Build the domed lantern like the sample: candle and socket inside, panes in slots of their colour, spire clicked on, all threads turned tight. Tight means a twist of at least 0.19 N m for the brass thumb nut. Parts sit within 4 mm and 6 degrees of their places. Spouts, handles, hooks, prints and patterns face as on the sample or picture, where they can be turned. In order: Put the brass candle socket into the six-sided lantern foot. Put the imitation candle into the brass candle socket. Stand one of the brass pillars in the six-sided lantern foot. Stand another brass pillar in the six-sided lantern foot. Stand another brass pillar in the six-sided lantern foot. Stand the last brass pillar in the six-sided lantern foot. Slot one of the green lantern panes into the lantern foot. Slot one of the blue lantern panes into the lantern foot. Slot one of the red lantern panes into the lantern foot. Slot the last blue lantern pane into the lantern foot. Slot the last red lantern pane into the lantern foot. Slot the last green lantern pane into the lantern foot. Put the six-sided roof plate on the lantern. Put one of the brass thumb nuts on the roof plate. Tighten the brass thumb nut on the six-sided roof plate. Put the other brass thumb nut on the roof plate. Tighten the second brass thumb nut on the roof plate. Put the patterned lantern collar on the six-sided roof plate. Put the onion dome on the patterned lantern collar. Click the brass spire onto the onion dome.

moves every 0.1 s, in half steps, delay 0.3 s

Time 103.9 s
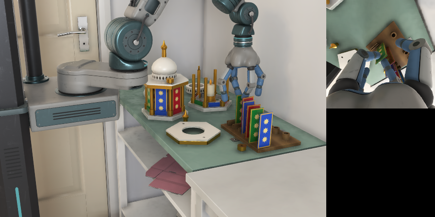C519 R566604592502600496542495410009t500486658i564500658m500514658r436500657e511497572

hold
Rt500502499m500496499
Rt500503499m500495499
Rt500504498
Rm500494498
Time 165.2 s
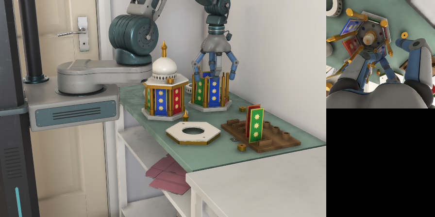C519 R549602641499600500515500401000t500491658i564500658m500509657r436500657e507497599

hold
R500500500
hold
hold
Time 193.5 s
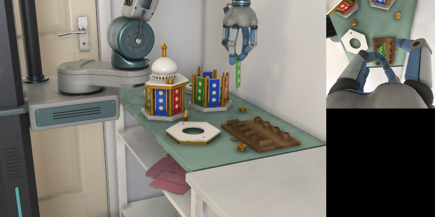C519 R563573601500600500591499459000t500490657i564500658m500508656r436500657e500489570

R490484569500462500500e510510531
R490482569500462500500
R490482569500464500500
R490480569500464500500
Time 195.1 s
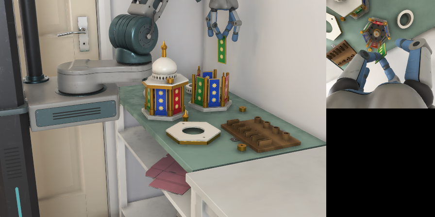C519 R558568661500600500580500560000t500490657i564500658m500508656r436500657e508500607

R500574498
R498558500e510518501
R500542500500500500500
R500524498
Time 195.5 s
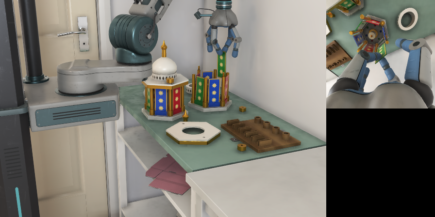C519 R559584664500600500578500562000t500490657i564500658m500508656r436500657e511505611

R500514500
R500508500
R500508500
hold
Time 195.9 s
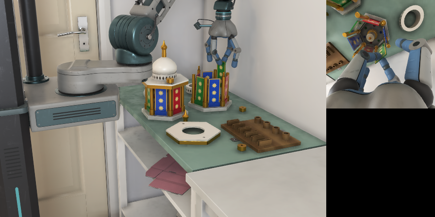C519 R558593664500600500578500562000t500490657i564500658m500508656r436500657e513508612

hold
hold
hold
R500502498
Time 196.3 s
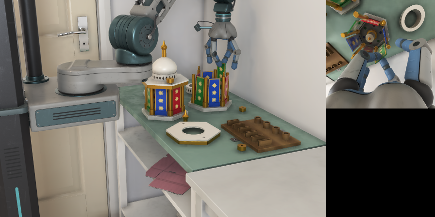C519 R558594664500600500578500562000t500490657i564500658m500508656r436500657e513508612

R500506498
R500508500
R498510500
R498510500
R500510498
R500510498
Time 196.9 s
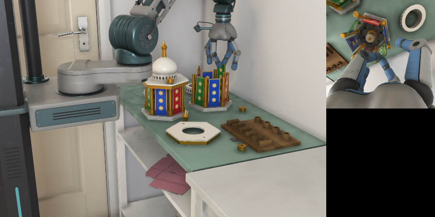C519 R558595664500600500578500562000t500490657i564500658m500508656r436500657e513508612

R500512498
R498510500
R500510500
R500510500
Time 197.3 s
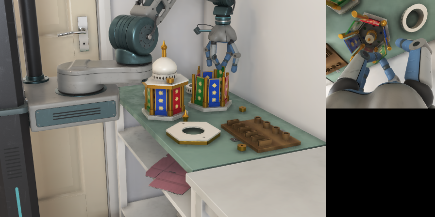C519 R558597664500600500578500562000t500490657i564500658m500508656r436500657e513509612

R500510500
R502510500
R502510502
R504508504
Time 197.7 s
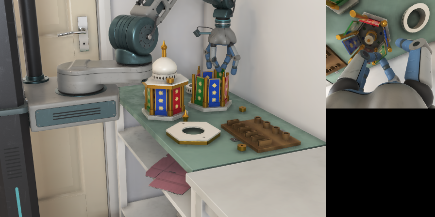C519 R558600664500600500578500562000t500490657i564500658m500508656r436500657e514510612

R506508504
R506510502
R504510502
R502508502
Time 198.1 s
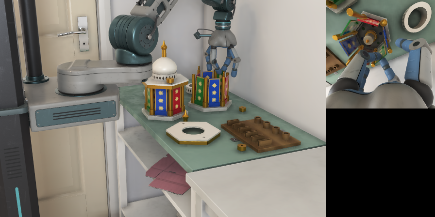C519 R559602664500600500578500562000t500490657i564500658m500508656r436500657e514511613

R500508502
R500506500
hold
hold
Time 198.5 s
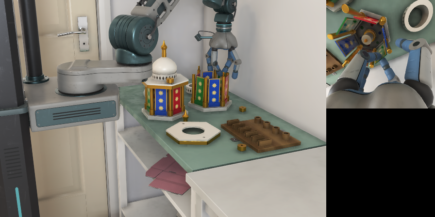C519 R559604665500600500578500562000t500490657i564500658m500508656r436500657e515512614

R500504502t500501500m500499500
hold
R500504502
Rt500501500m500499499
R500504500
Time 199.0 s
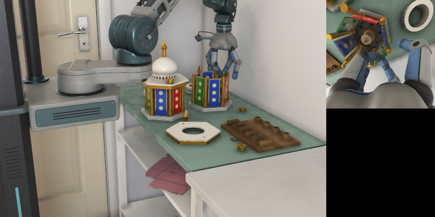C519 R560604665500600500578500562000t500490657i564500658m500508656r436500657e515512614

hold
Rt500499500m500501500
hold
Rm500501500
Rt500499500m500501500
Rt500499500m500501500
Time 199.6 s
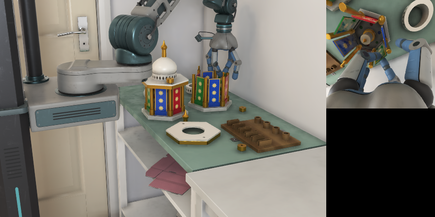C519 R560604665500600500578500562001t500489658i564500658m500509656r436500657e515512615

Rt500499500
hold
Rm500501501
Rt500501500
hold
hold
Rt500499500m500501500
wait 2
Rt500499500m500501500
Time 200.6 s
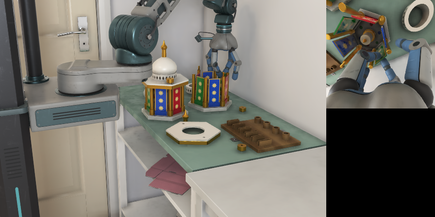C519 R560605665500600500578500562005t500488658i564500658m500512658r436500657e515512615

Rm500501500
Rm500501500
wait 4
R498500498
R496500496
R496500496
R496500498
R496500498
R496500498
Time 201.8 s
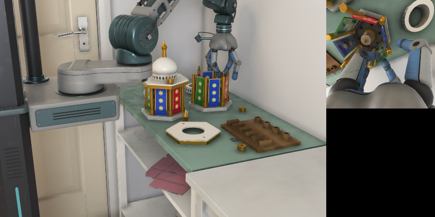C519 R559605665500600500578500562007t500487658i564500658m500513658r436500657e515512614

R496500498
R496500498
hold
hold
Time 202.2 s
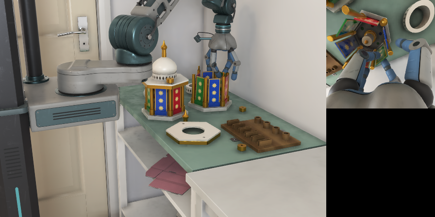C519 R559605664500600500578500562007t500487658i564500658m500513658r436500657e515512614

hold
hold
R500498500
R500496500
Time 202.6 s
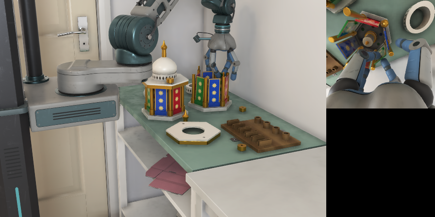C519 R558605664500600500578500562007t500487658i564500658m500513658r436500657e514511614

R500494500
R500494500
R500492500
R500490500
R500480500
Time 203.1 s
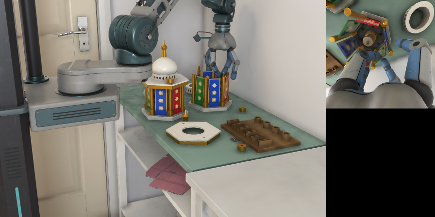C519 R558604664500600500578500562007t500487658i564500658m500513658r436500657e514511613

R500468498
R496448498
R493434493
R481438484
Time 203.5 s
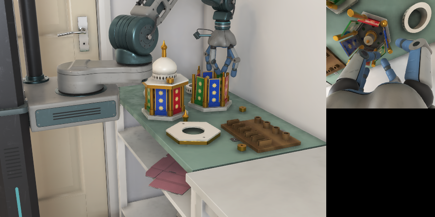C519 R558600664500600500578500562007t500487658i564500658m500513658r436500657e514510613

R466454473
R449470458
R436486447
R432502444
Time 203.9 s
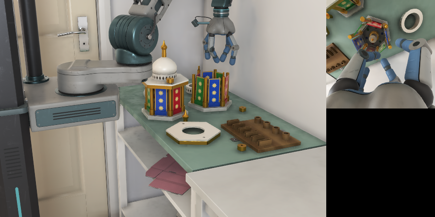C519 R555588661501600500578499562007t500487658i564500658m500513658r436500657e510505609

R438514451
R455530464
R472542478e497504486
R487540489
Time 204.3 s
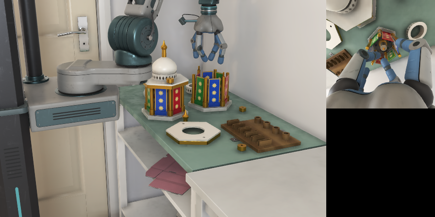C519 R542586651501600500578499562007t500487658i564500658m500513658r436500657e502496598

R494530496
R498520500
R500514500
R500508500
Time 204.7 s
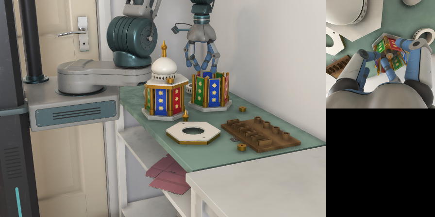C519 R537594646501600500578500562008t500487658i564500658m500513658r436500657e500495594

R500504500
R500502500
hold
hold
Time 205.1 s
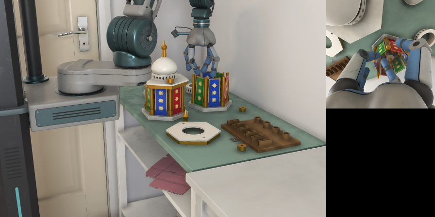C519 R537597647500600500578500562008t500487658i564500658m500513658r436500657e500496595

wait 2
R502508500
R502516500
R502520500
R500520500
R500518498
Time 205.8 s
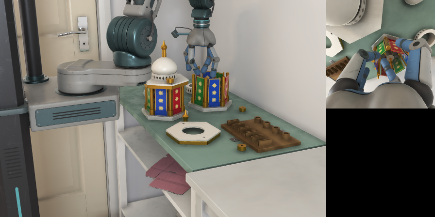C519 R537597646500600500578500562008t500487658i564500658m500513658r436500657e501496595

R500516500
R500510500
R498506498
R496504498
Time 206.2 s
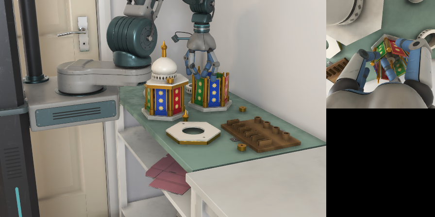C519 R537602646500600500578500562008t500487658i564500658m500513658r436500657e502498597

R496502498
R496500498
R496498496
R496500496
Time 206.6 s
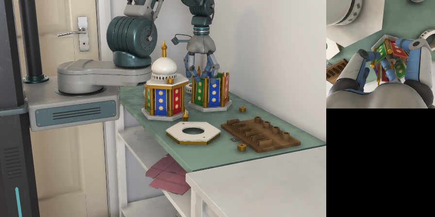C519 R537603646500600500578500562008t500487658i564500658m500513658r436500657e502498597

R496500498
hold
hold
hold
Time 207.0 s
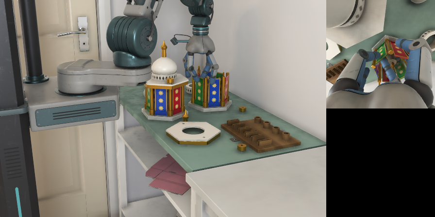C519 R536603645500600500578500562008t500487658i564500658m500513658r436500657e502498596

R500498500
R500496500
R500494500
R500494500
R500492500
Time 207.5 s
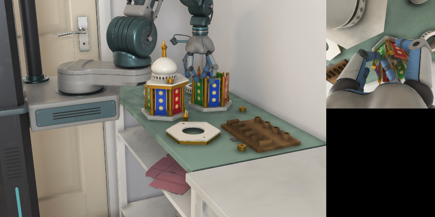C519 R536603645500600500578500562008t500487658i564500658m500513658r436500657e501497596

R500488500
R500486500
R500484500
R500476500
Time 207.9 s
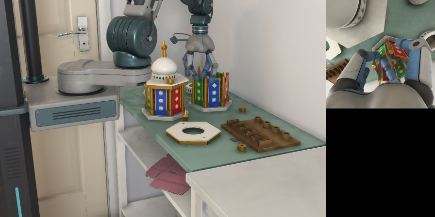C519 R536602645500600500578500562008t500487658i564500658m500513658r436500657e501497596

R502466500
R506450504
R513440511
R528448522
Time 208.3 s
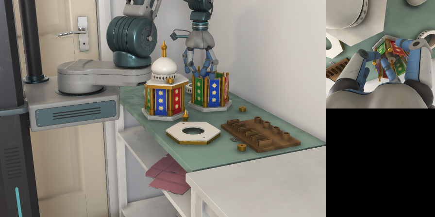C519 R536598645500600500578500562008t500487658i564500658m500513658r436500657e500496594

R541466533
R556486547
R566498554
R564510551
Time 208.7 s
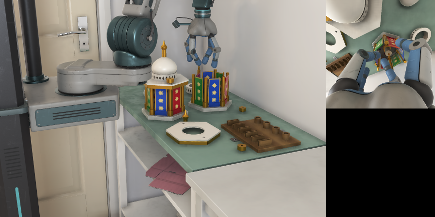C519 R539587648500600500578500562008t500487658i564500658m500513658r436500657e499494594

R553520544
R536532531
R523542518
R511538507
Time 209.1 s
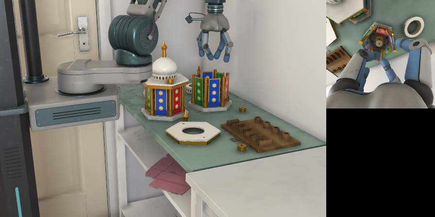C519 R551586658500600500578501562008t500487658i564500658m500513658r436500657e507501605

R504528502
R500516502
R498510500
R498508500
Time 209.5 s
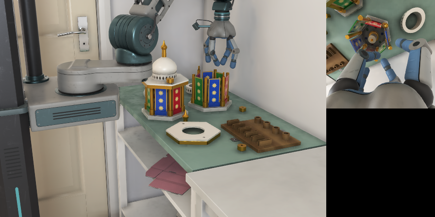C519 R557593663500600500578500562008t500487658i564500658m500513658r436500657e512506611

hold
R500502500
hold
hold
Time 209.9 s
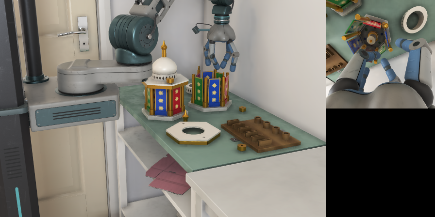C519 R557596663500600500578500562008t500487658i564500658m500513658r436500657e512507611

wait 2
R500508500
R502516500
R502520498
R500518498
R500516500
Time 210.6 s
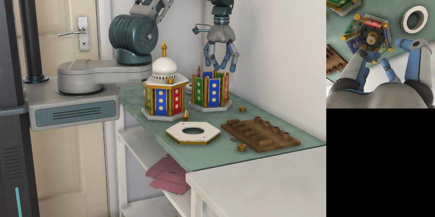C519 R557597663500600500578500562008t500487658i564500658m500513658r436500657e512507611

R500516502
R500512500
R502508500
R504504502
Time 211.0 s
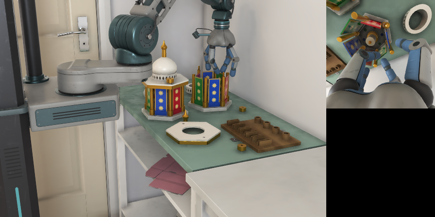C519 R557601663500600500578500562008t500487658i564500658m500513658r436500657e513509612

R504502504
R504500504
R504498502
R504500502
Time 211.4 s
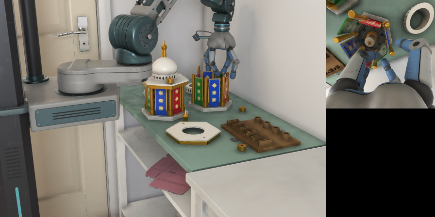C519 R558603663500600500578500562008t500487658i564500658m500513658r436500657e514510613

R504500502
R504500504
R504500502
R504500502
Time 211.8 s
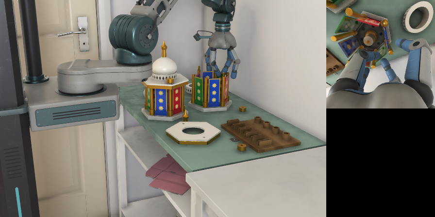C519 R558603664500600500578500562008t500487658i564500658m500513658r436500657e514510613

R506500502
hold
R502500502e504508500
Re502508496
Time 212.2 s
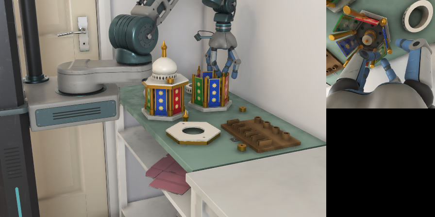C519 R559603664500600500578500562008t500487658i564500658m500513658r436500657e515511614

hold
R500500500
hold
hold
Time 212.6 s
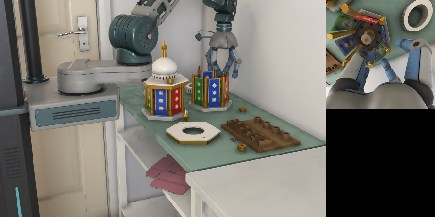C519 R560603665500600500578500562008t500487658i564500658m500513658r436500657e515512614

R502500500
R502500502
R500498502
R500496500
R500492500
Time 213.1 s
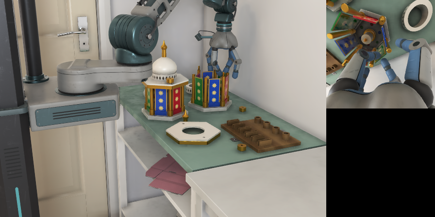C519 R560603665500600500578500562008t500487658i564500658m500513658r436500657e515512614

R500492500
R500490500
R500488500
R500486500
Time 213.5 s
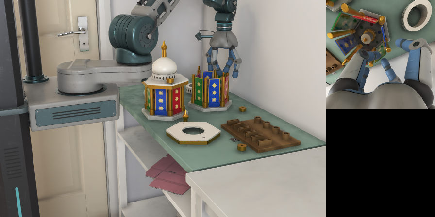C519 R560602665500600500578500562008t500487658i564500658m500513658r436500657e515512614

R500482500
R500472500500498500500
R498460500500494500500
R496462498500484500500
